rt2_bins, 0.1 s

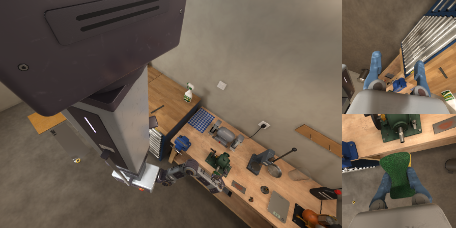R 176 -597 1180, 42 -15 -89, -34 -94 0, 30. L 297 338 1230, 3 -3 -100, 100 1 3, 72. Base. Camera -183 -186 2342, 58 8 -81, 29 -95 12

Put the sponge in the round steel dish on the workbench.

0 128 128 128 128 128 128 161 128 128 128 128 128 128 0 124 112 130
